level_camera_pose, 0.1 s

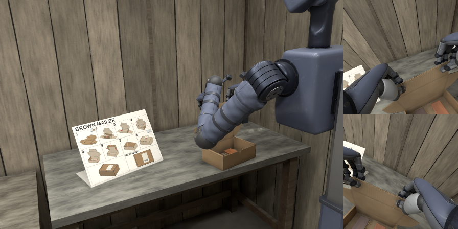R 297 436 1569, -36 93 -8, -56 -14 82, 0, tips 15 41 124, 20 53 125, 3 53 125, -13 52 122, -27 50 109. L 183 436 1490, 21 93 29, 55 13 -83, 0, tips 15 -40 123, 18 -52 125, 5 -51 125, -12 -51 121, -28 -49 110. Base. Camera 1522, -1 30 96, 100 4 0
R574609642464593492444486582000t500500500i500500500m500500500r500500500l500500500 L546609623521593529555513417000t500500500i500500500m500500500r500500500l500500500 B500500500

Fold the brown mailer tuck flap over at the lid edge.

R574609642464593492445486582000t504530484i500483492m501493496r501493497 L546609622521593529555513417000t503472486i501518492m500508496r501503499
